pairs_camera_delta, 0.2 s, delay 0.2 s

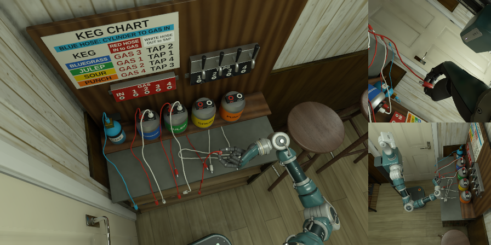R 149 124 1000, -94 -24 25, -31 90 -31, 10, tips 14 34 124, 24 58 126, 6 60 125, -10 43 56, -22 42 51. Base. Camera 2057, 0 -42 -91

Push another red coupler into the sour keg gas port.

position x=-25 y=-85 z=+35 rotation rx=-4.8 ry=+0.9 rz=+8.9 grip=-10 thumb thumb_x=+4 thumb_y=+21 thumb_z=-8 index index_x=-2 index_y=-12 index_z=-4 middle middle_x=+0 middle_y=-10 middle_z=-4 ring ring_x=+0 ring_y=+0 ring_z=+0 little little_x=+0 little_y=+0 little_z=+0
